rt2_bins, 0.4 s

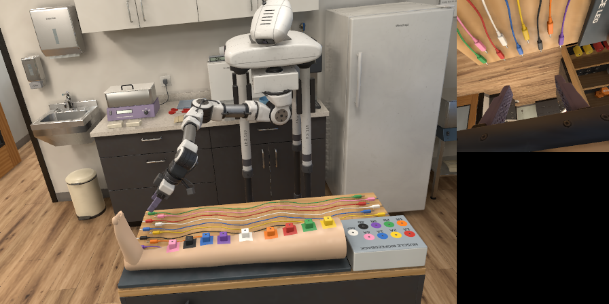R 705 -518 999, 0 -65 -76, 100 0 0, 70. Base. Camera 1872 -174 1712, -91 -4 -42, 0 100 -9

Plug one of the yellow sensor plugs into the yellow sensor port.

0 130 129 86 128 128 128 197 128 128 128
